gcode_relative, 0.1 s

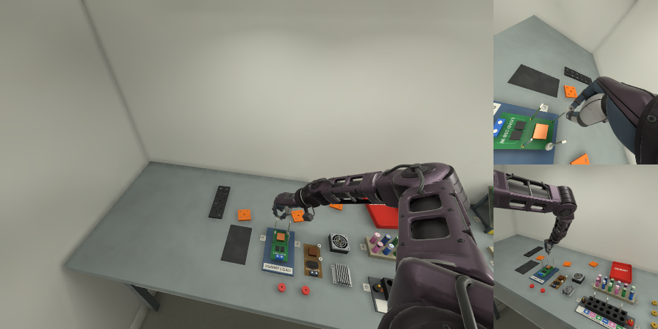R 483 -321 128, 0 12 -99, 83 55 7, 0, tips 13 31 104, 13 50 105, 6 37 57, -9 35 51, -18 34 46. Base. Camera 128 -37 758, 69 -30 -66, -41 -91 0

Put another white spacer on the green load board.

G91 G1 X1.0 Y0.0 Z-3.1 A0.0 B0.0 C0.0 S0.3
